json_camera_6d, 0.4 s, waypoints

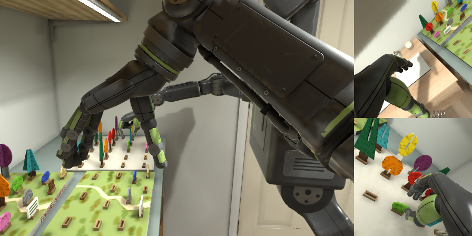R -223 84 1166, -16 96 22, -99 -14 -8, 27, tips 15 26 124, 24 67 125, 6 67 125, -10 41 66, -21 39 60. L -81 55 359, -2 97 24, 99 5 -12, 96, tips 15 12 123, 21 -106 124, 4 -106 125, -13 -107 122, -28 -104 102. Base. Camera 1282, 2 -97 -24
{"right": {"position": [-0.223, 0.084, 1.166], "rotation": [0.049, 0.230, -0.972, -0.986, -0.144, -0.084], "gripper": 0.027, "thumb": [0.015, 0.026, 0.124], "index": [0.024, 0.067, 0.125], "middle": [0.006, 0.067, 0.125], "ring": [-0.010, 0.041, 0.066], "little": [-0.021, 0.039, 0.060]}, "left": {"position": [-0.081, 0.055, 0.359], "rotation": [0.126, -0.233, 0.964, 0.992, 0.052, -0.117], "gripper": 0.096, "thumb": [0.015, 0.012, 0.123], "index": [0.021, -0.106, 0.124], "middle": [0.004, -0.106, 0.125], "ring": [-0.013, -0.107, 0.122], "little": [-0.028, -0.104, 0.102]}, "base": [0.000, 0.000, 0.000]}

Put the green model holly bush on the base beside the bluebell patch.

{"right": {"position": [-0.222, 0.101, 1.168], "rotation": [0.063, 0.230, -0.971, -0.985, -0.140, -0.097], "gripper": 0.020, "thumb": [0.015, 0.029, 0.124], "index": [0.024, 0.063, 0.125], "middle": [0.006, 0.063, 0.125], "ring": [-0.010, 0.041, 0.066], "little": [-0.021, 0.039, 0.060]}, "left": {"position": [-0.081, 0.055, 0.359], "rotation": [0.125, -0.233, 0.964, 0.992, 0.052, -0.117], "gripper": 0.096, "thumb": [0.015, 0.012, 0.123], "index": [0.021, -0.106, 0.124], "middle": [0.004, -0.106, 0.125], "ring": [-0.013, -0.107, 0.122], "little": [-0.028, -0.104, 0.102]}, "base": [0.000, 0.000, 0.000]}
